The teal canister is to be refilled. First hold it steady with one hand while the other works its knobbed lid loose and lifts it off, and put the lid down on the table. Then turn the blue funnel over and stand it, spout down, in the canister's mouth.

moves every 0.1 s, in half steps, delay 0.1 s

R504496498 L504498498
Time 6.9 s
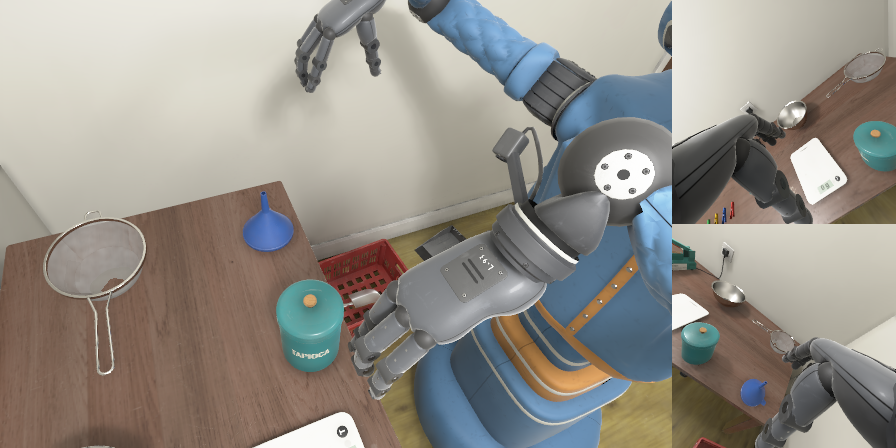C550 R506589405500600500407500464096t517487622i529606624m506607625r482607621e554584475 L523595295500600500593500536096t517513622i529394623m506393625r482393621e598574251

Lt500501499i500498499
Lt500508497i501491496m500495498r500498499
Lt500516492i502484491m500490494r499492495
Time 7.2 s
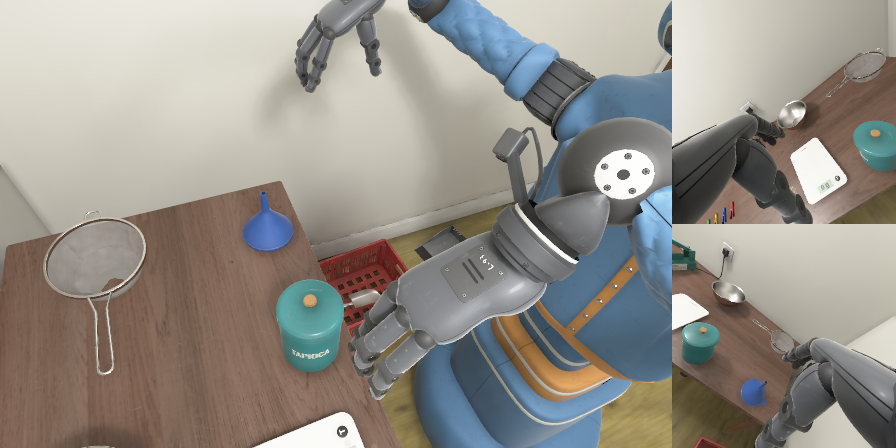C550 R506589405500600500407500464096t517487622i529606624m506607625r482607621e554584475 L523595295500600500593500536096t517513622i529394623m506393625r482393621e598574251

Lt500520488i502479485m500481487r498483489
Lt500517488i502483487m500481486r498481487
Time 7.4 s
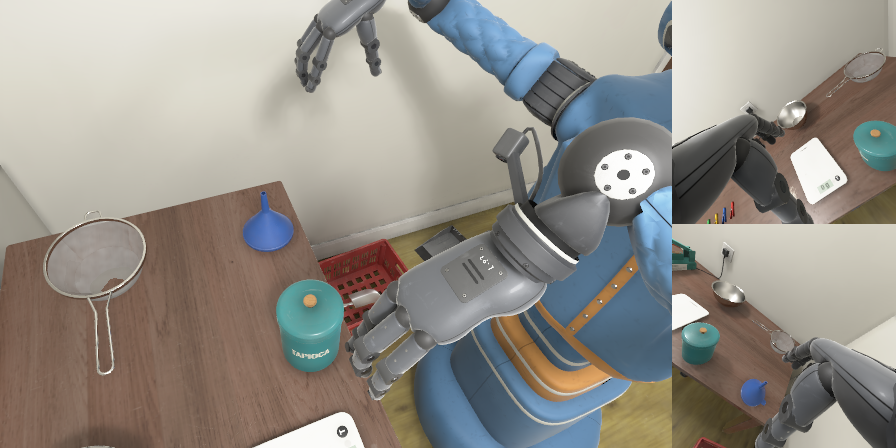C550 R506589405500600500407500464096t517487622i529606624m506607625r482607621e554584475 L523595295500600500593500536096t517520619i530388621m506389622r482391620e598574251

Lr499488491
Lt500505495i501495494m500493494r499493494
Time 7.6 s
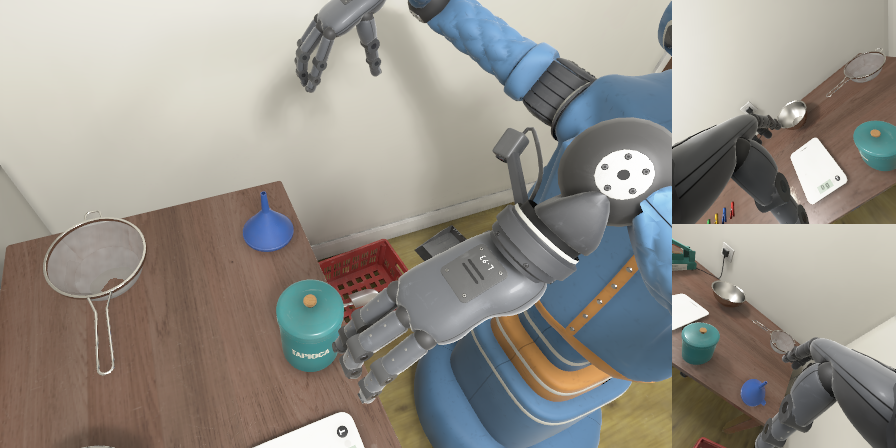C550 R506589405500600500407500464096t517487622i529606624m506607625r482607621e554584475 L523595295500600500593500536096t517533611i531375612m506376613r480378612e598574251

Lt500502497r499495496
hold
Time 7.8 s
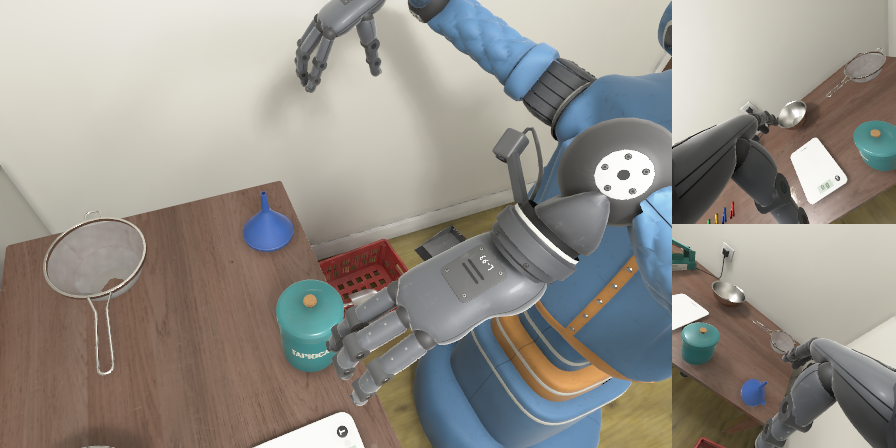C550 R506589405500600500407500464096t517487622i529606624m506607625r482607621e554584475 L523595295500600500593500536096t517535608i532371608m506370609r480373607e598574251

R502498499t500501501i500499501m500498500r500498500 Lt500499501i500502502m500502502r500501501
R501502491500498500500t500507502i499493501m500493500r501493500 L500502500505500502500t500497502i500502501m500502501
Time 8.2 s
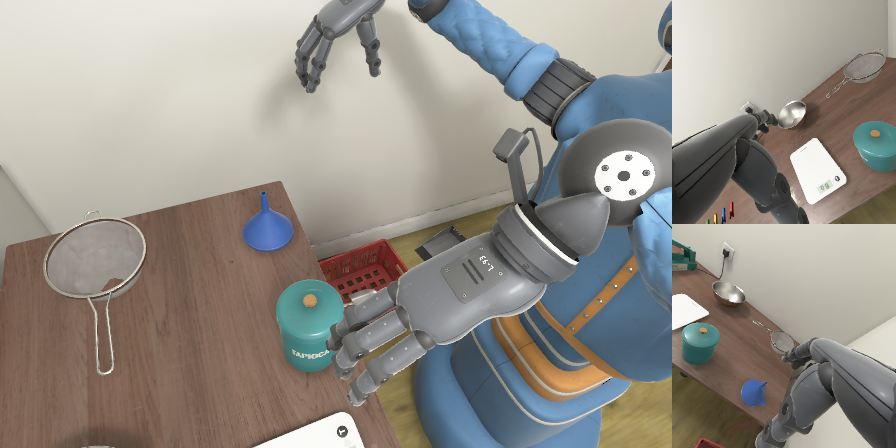C550 R506589405500600500407500463096t517489622i529603624m506605625r482604621e554584474 L522595295500600501593500536096t517536607i532372608m506370609r480371606e598575251

R493528442500490500500t500513500i499488500m500488500r501489500 L481536506531502511500t500492505i500505503m500503501
R491536426500486500500t500510500i499490500m500489500r501490500 L474550506540502514500t500499500i500499500m500501500
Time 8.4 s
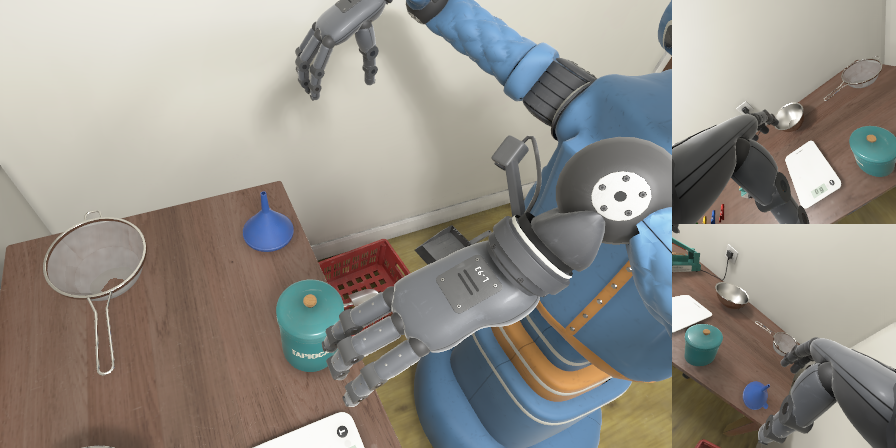C550 R506591401500600500408500461081t517498624i528594625m506596625r483596621e552584473 L521598296497600508593499536096t517535608i532372608m506371609r480372607e598578249

R489542416500484500500t500504500i500496500m500495500r500495500 L472556510546502516500t500502499i500500501m500500501
R488544410501484502500t500503500i500499500m500499500r500496500 L470560510548504517500i500498499
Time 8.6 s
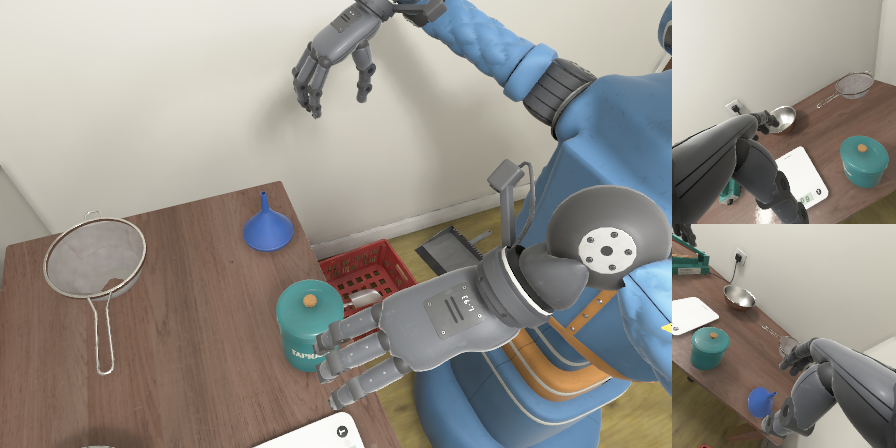C550 R504595393501600500410501456066t517505624i527587625m506589625r484589621e549584469 L518603297493597523594499535096t517530611i531375609m506373610r480372607e599585245

R487546406499482503500t500509500i500497500m500499500e462500444 L468560511550504516500
R487548406498482501500t500502500i500499500m500498500 L468562511550502516500e521586478
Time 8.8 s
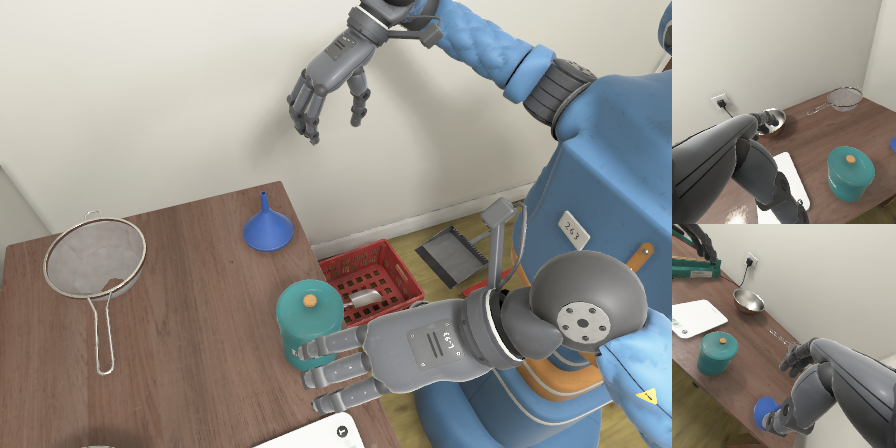C550 R503601383500600501413501451063t517507624i527586625m506587625r484587621e544585464 L514610299487591540594498533096t517534609i531373609m506371610r480372607e601595242

R487548406500482500500t500506500i500496500m500496500r500499500 L469562513549502519500
R487548406500484500500t500497500i500501500m500499500 L473570513548502517500
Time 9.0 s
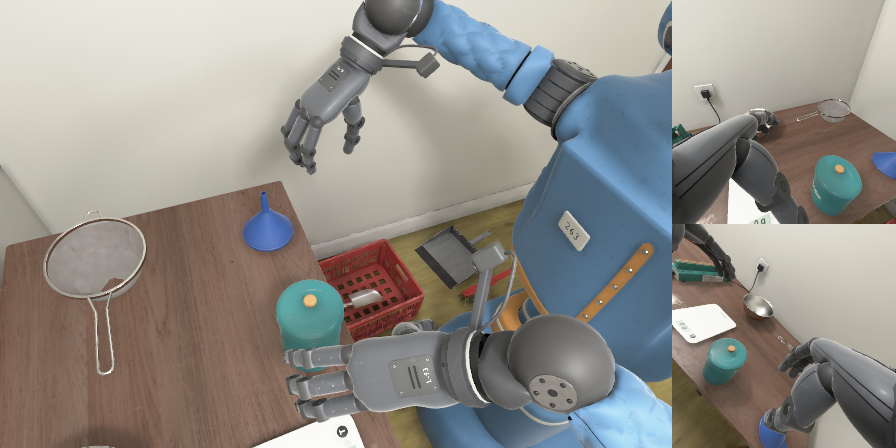C550 R501606373500600500417500445057t517512624i527584625m506586625r484586621e541585458 L510617301483580557595498532096t517535608i532373609m506371610r480372607e603604239

R487546406498484501500i500501500 L476580514547502515500
R488546410498484501500 L483594516546502516500
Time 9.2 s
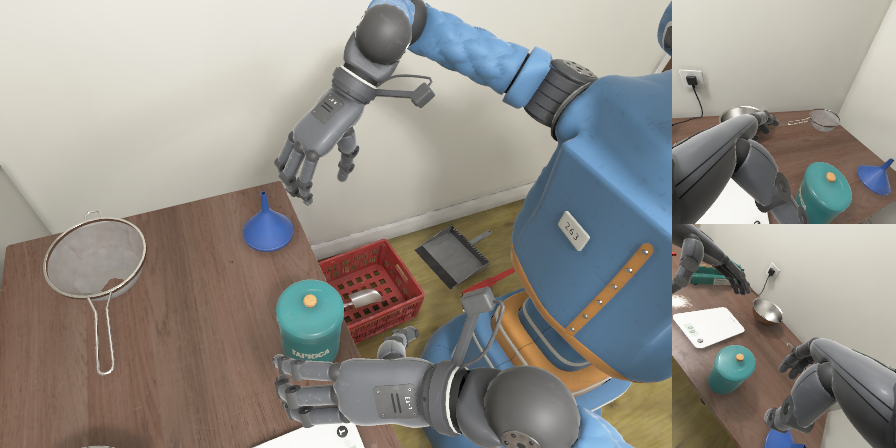C550 R499612362501600501420501440055t517512624i527583625m506585625r484586621e536586450 L506624303479568571595498530096t517535608i532373609m506371610r480372607e605614238

R487546412499486503500 L489606520544502516500e522598521
R489540420499488503500 L493608520538500514500
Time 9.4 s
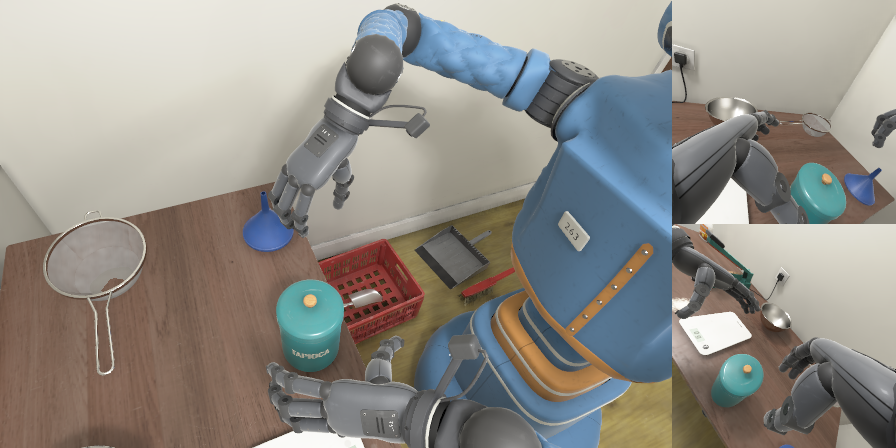C550 R497617352501600500424501435059t517509624i527585625m506585625r484585621e533588442 L504634305476553581596498529096t517535608i532373608m506371610r480372607e608625240

R491532432498490501500 L497598519533500512500
R495524452498494501500 L500572515523500508500
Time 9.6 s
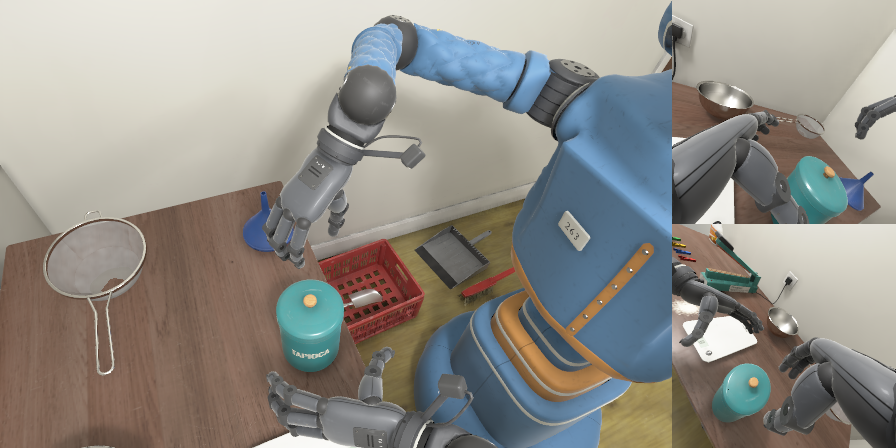C550 R496622342500600500428500431059t517509624i527585625m506585625r484585621e531590434 L502646307474539588596499528096t517535608i532373608m506371610r480372607e610635242

R498516468500496500500 L499544509515500505500
R500504485 L500518506508500503500
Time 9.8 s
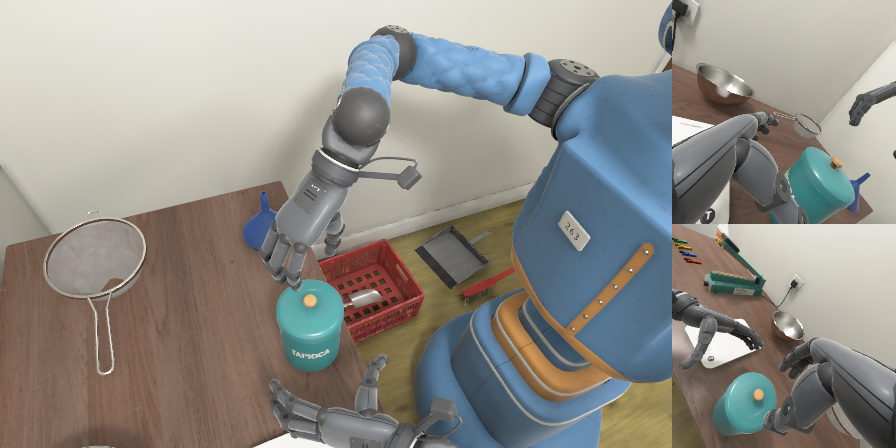C550 R495626336500600500429500429059t517509624i527585625m506585625r484585621e530591429 L502655309473529592596499528096t517535608i532373608m506371610r480372607e612643246

hold
R503498501498500501500
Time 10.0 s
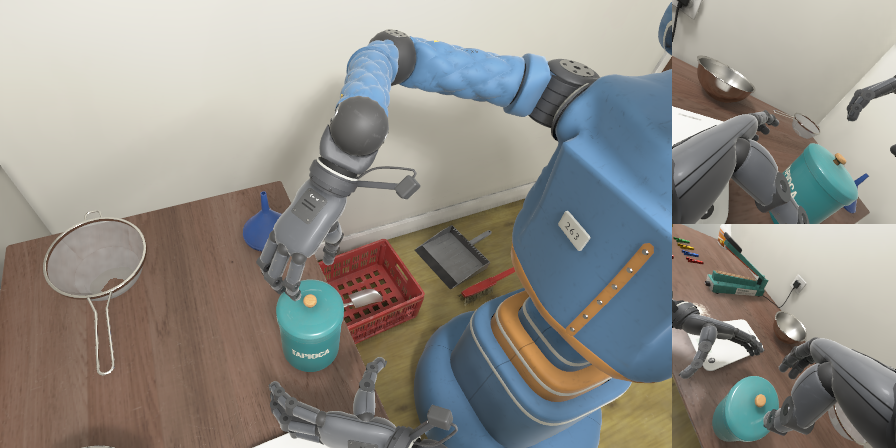C550 R495627334500600501430501428059t517509624i527585625m506585625r484585621e529592427 L502658309473526593596500528096t517535608i532373608m506371610r480372607e613647249

hold
hold
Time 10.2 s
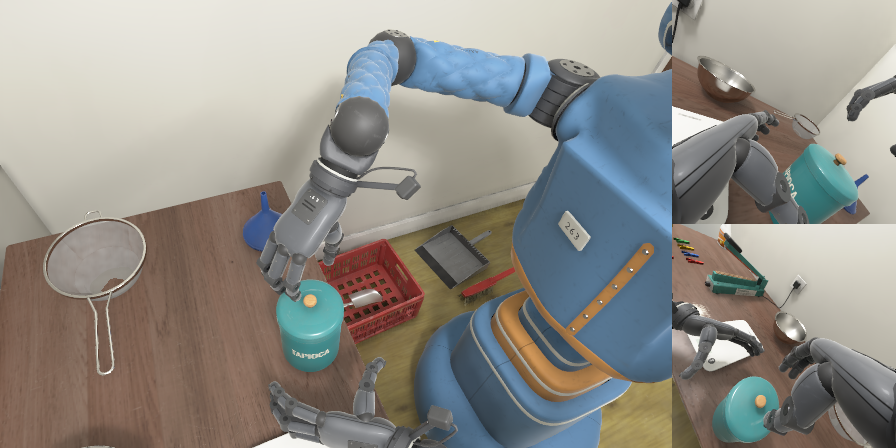C550 R495627334500600500430500428059t517509624i527585625m506585625r484585621e529592427 L502657309473525593596500528096t517535608i532373608m506371610r480372607e613647249

hold
R503496501
R503494503 L505492502
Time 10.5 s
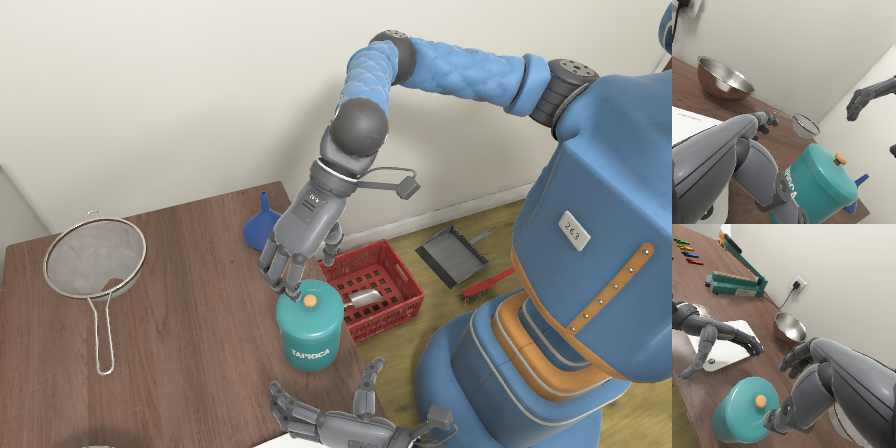C550 R495627334500600500430500428059t517509624i527585625m506585625r484585621e529592427 L502657310473526593596500528096t517535608i532373608m506371610r480372607e612647249

L506492504
L503494503
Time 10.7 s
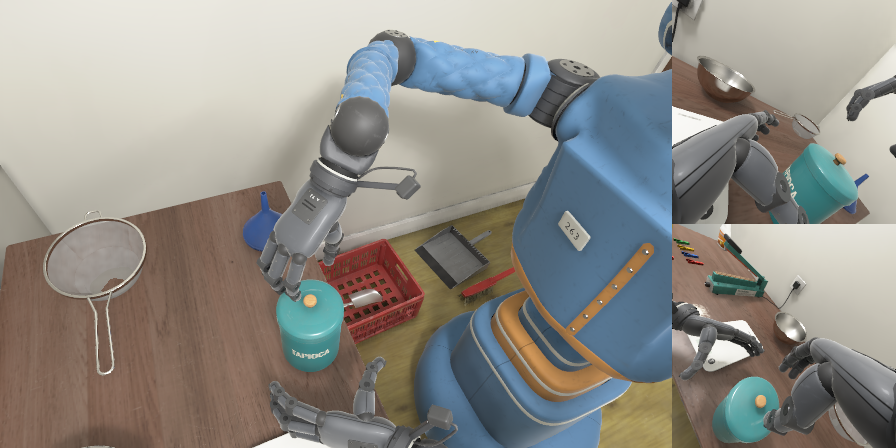C550 R495626334500600500430500428059t517509624i527585625m506585625r484585621e529592427 L502657310473526593596500528096t517535608i532373608m506371610r480372607e613647249

hold
hold
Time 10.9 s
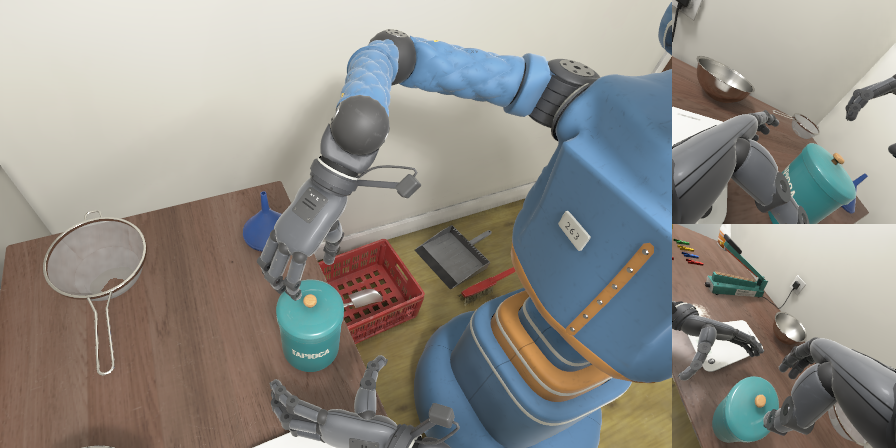C550 R495626334500600500430500428059t517509624i527585625m506585625r484585621e530592428 L502657310473526593596500528096t517535608i532373608m506371610r480372607e613647248

R502508499t500502500i500498500m500497500r500497500 L497502514t500498501i500503502m500504503r500504503
R502522499t500504500i500496500m500495500r500495500e499506498 L492512532t500496503i499505504m500506504r501506505
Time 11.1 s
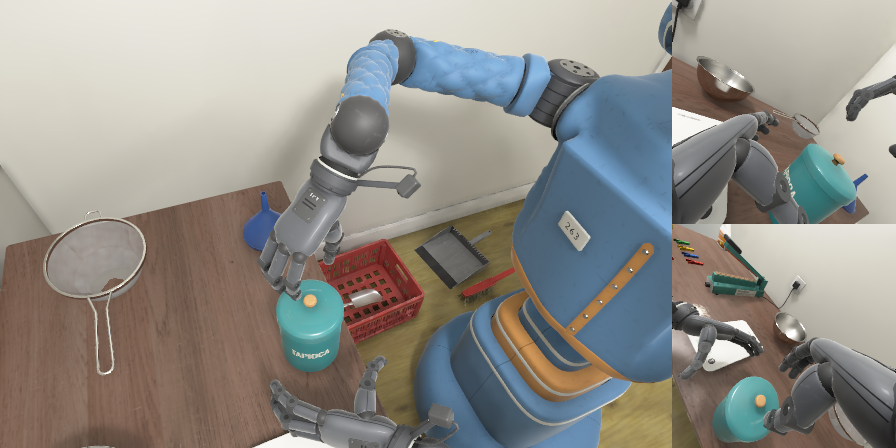C550 R495626334500600500430500429059t517509624i527585625m506585625r484585621e530592428 L502657310473526593596500528096t517535608i532373609m506372610r480372607e613647248

R500542500i500496500m500495500 L485522554m500506504
R498554501501498502500t500504500i500495500m500495500r500495500 L481528569t500496505i500504503m500506504r501506504
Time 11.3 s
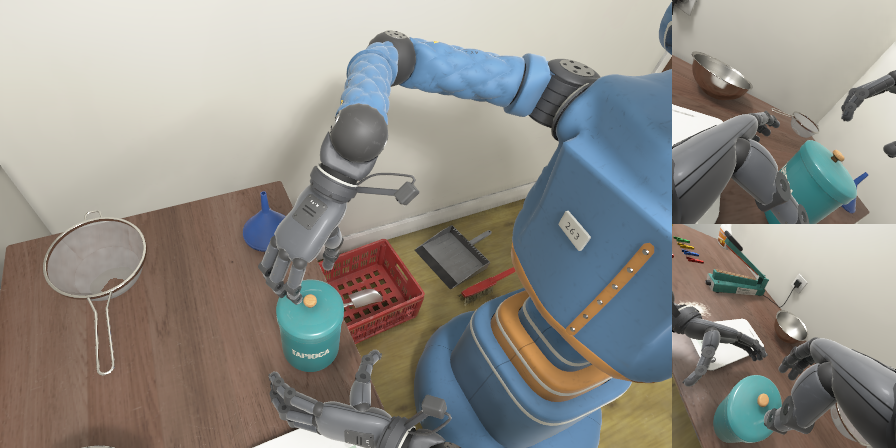C550 R495630334500600500430500429054t517511624i527582625m506582625r484582621e529592428 L500659314473526593596500528096t517532610i531376611m506376613r480376610e611647250

R500556500t500503500i500495500m500495500r500495500 L482528570t500495505i500504503m500505504r501506504e463510546
R500546500t500504500i500495500m500495500r500495500 L484522561498500501500t500495504i500504503m500505504r501506504e468506542
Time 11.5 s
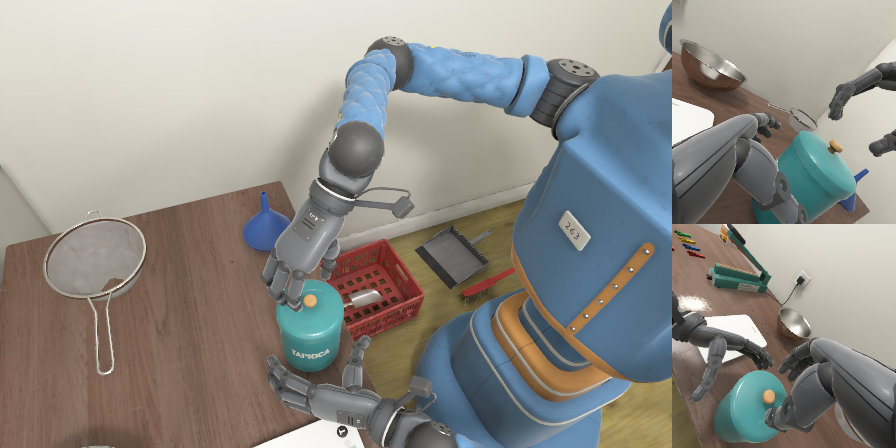C550 R494637334500600500431500428050t517513624i527580625m506579625r485580621e529595428 L498663322473526593596500528096t517530613i531378613m506379616r481379612e607649255

R503534501i500495500m500495500r500495500 L490514543t500496502i500503503m500505503r500505503e477506533
R503524501t500504500i499494500m500495500r500495500 L495508530t500497501i500503503m500505503r500505503e484506524
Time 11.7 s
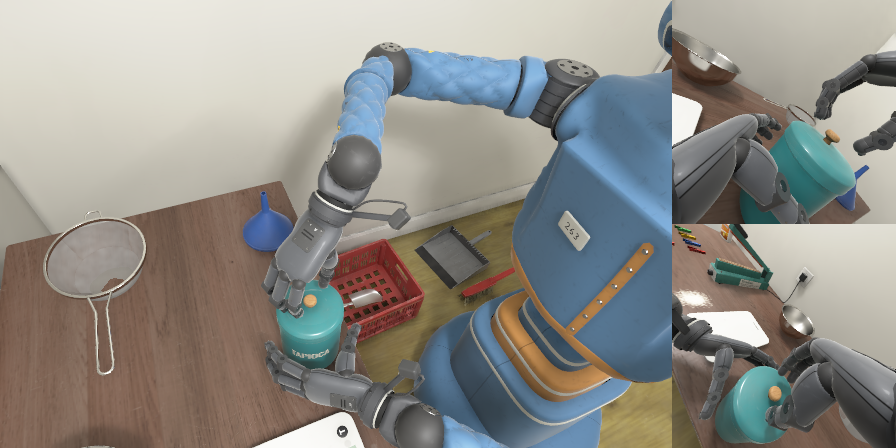C550 R494642334500600500431500428044t517515624i526577625m506576625r485576621e529598428 L496665328473526593596500528096t517527615i531381615m506382618r481383615e604649259

R502510499t500504500i499495500m500495500r500495500 L500502515i500504503m500505503r500504503e491504515
R502502499t500505500i499494500m500495500r500495500 L502498506i499506504m500504503r500504503e495502509
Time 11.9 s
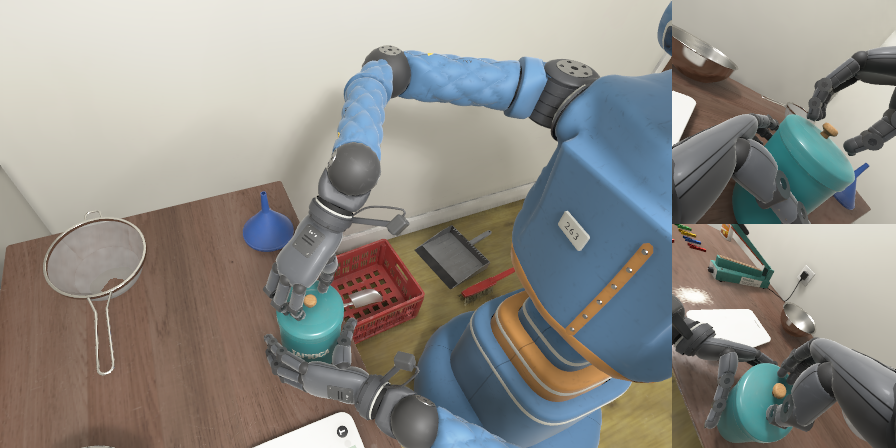C550 R494644334500600500431500428039t517517624i526573625m506573625r485573621e529600428 L495666331473526593596500528096t517525616i530382616m506385620r481386617e603650262

Rt500505500i499494500m500495500r500495500 Li499506504m500505503r500504503e498500505
Rt500505500i499494500m500495500r500495500 Li499506504m500505503r501506503
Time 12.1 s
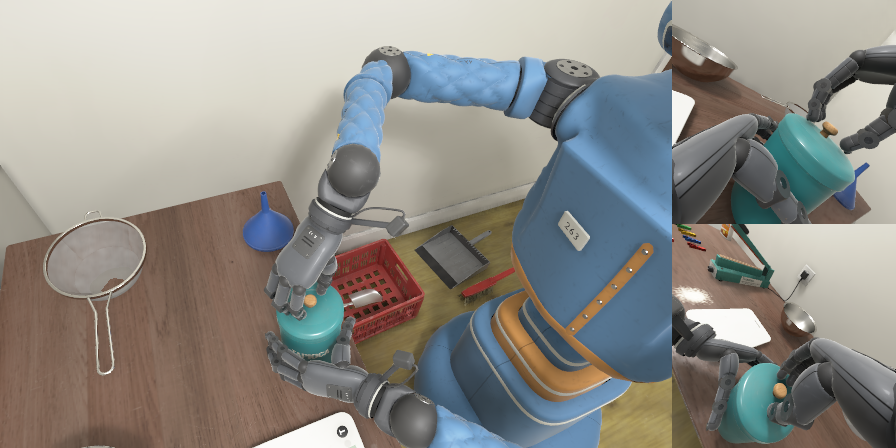C550 R494645334500600500431500428033t517520624i526570625m506570625r485570621e529600428 L495667331473526593596500528096t517524617i530386619m506388622r482388619e602650262

Rt500505500i499494500m500495500r500495500 Lt500497500i499507503m500505502r501506502
Rt500506500i499494500m500495500r500495500 Lt500495502i499508504m500505502r501506501
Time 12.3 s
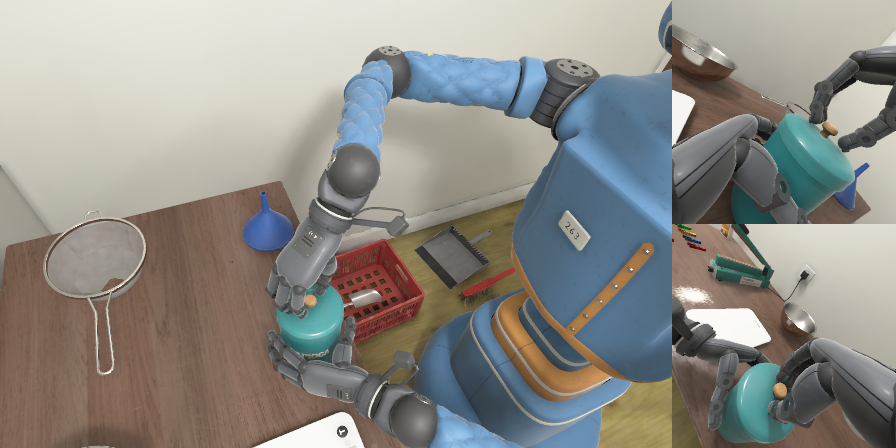C550 R494645334500600500431500428027t517523624i525566625m506567625r486567621e529600428 L495667331473526593596500528096t517524616i530389621m506391624r482392621e602650262

Rt500506500i499494500m500495500r500495500 L503496503t500495503m500505501r500505500
Rt500506500i499494500m500495500r500494500 Lt500496502m500505500r500505500
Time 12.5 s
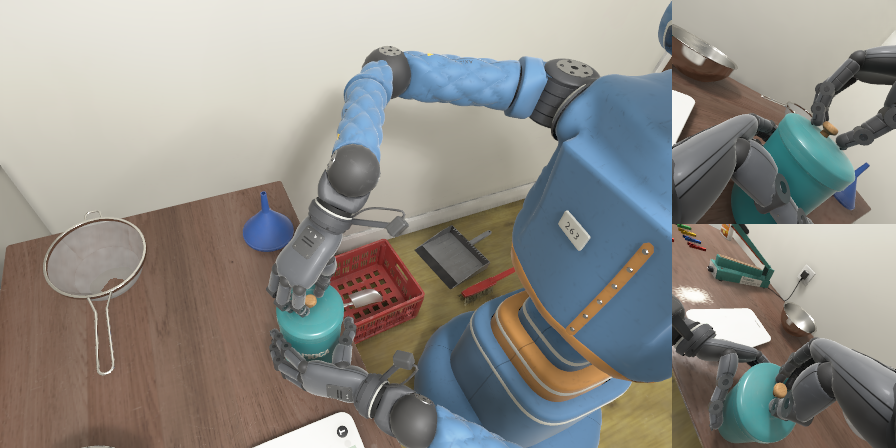C550 R494645334500600500431500428020t517526624i525563625m506564625r486564621e529600428 L495667331473526593596500528096t517520618i529394623m506394625r482396621e602650262

Rt500503500i500499500m500495500r500494500 Lt500495503i500498499m500504500r500505500
Rt500501499i500500499m500495500r501494500 Lt500494503m500504500r500505500
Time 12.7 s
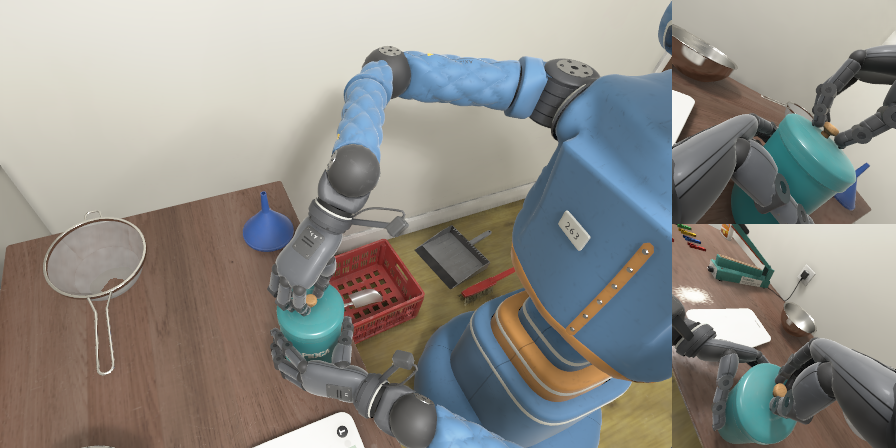C550 R494645334500600500431500428017t517527624i525561626m506561625r486561621e529600428 L495667331473526593596500528096t517518619i529395624m506397625r483399621e602650262

R503498501m500495500r501494500 Lm500505500r500505500
Rm500494500r501494500 Lt499492502i500503501m500502500r500501500
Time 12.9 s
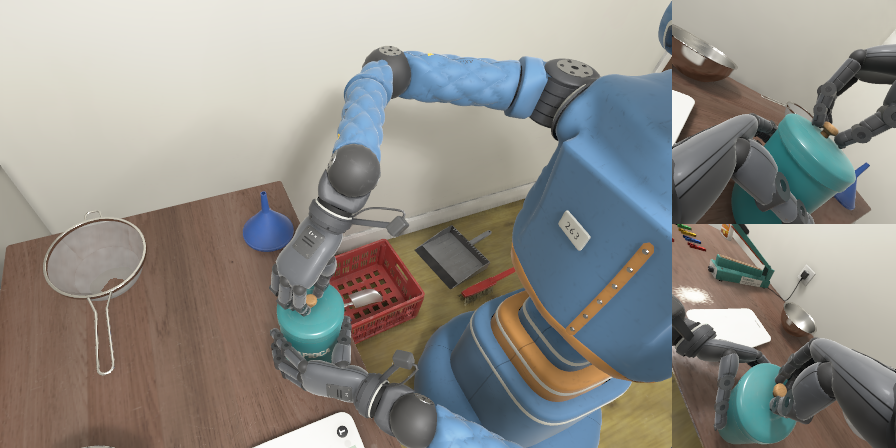C550 R494645334500600500431500428016t517527624i525562625m506558625r487557621e529600428 L495667331473526593596500528096t517517620i529393623m506398625r483401621e602650262

Rt500510498i500494499m500498499r500497500 L504496500t500475505i499513504m500507501
Rt502526492i499486496m500495497 Lt500458504i498523505m500513501
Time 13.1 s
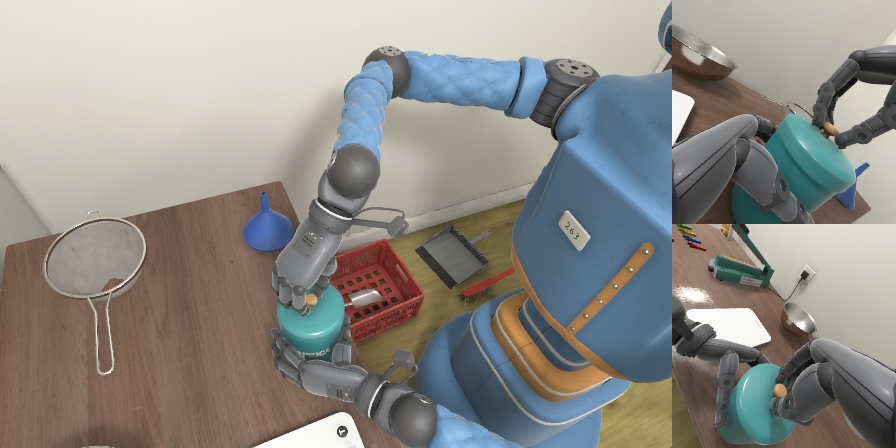C550 R494645334500600500431500428015t517526624i525561625m506556625r487553621e529600428 L495667331473526593596500528096t517516621i529394623m506398624r483401621e602650262

Rt504534487i499482493m500493495 Lt501455502i498523504m500516500r500505501
L504496500t501454502i498530503m500524498r501510501
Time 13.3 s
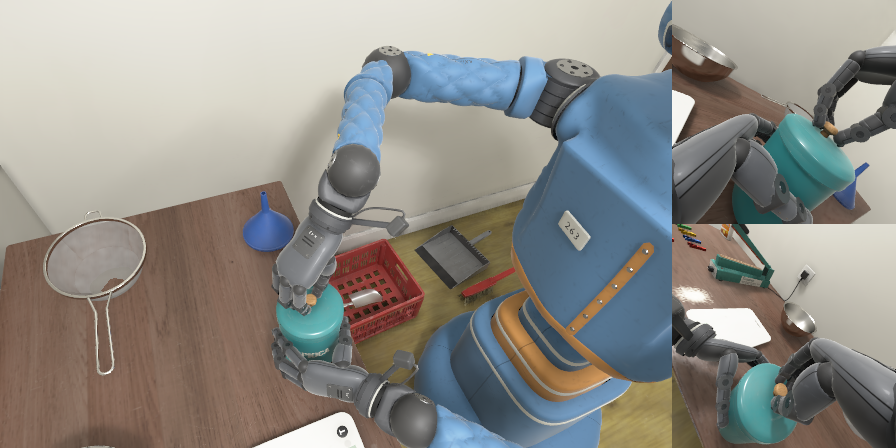C550 R494645334500600500431500428012t516530623i525560625m506557625r487553621e529600428 L495667331473526593596500528096t517512622i529396624m506397625r483400621e602650262

Rt505530488i498481492m500490495r500499500 Lt502450502
Rt506532487i498479492m500489495
